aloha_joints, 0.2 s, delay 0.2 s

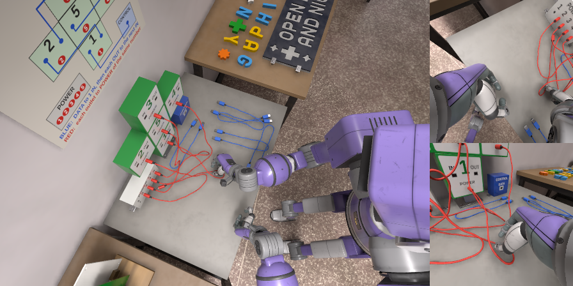R joints 23 13 -15 111 -29 -88 107, 469 -263 27, 47 5 -88, 11 -99 0, 6, tips 15 32 125, 16 62 126, 6 44 74, -10 40 66. L joints 75 32 -83 121 42 -70 146, 370 -71 91, -14 -80 -58, -56 -41 72, 12, tips 17 -28 107, 17 -66 108, 6 -44 74, -10 -40 66. Torso joints 442. Base. Camera 479 26 1094, -2 -36 -93, -100 8 -1
[1.307, 0.563, -1.446, 2.107, 0.732, -1.213, 2.552, 0.13, 0.017, -0.028, 0.107, 0.017, -0.066, 0.108, 0.006, -0.044, 0.074, -0.010, -0.040, 0.066, 0.408, 0.235, -0.260, 1.940, -0.506, -1.544, 1.867, 0.07, 0.015, 0.032, 0.125, 0.016, 0.062, 0.126, 0.006, 0.044, 0.074, -0.010, 0.040, 0.066, 0.442, 0.000, 0.000, 0.000]

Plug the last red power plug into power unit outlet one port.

[1.308, 0.562, -1.445, 2.106, 0.734, -1.213, 2.551, 0.13, 0.017, -0.027, 0.107, 0.018, -0.066, 0.108, 0.006, -0.044, 0.074, -0.010, -0.040, 0.066, 0.429, 0.227, -0.274, 1.866, -0.512, -1.501, 1.901, 0.06, 0.015, 0.032, 0.125, 0.016, 0.062, 0.126, 0.006, 0.044, 0.074, -0.010, 0.040, 0.066, 0.441, 0.000, 0.000, 0.000]
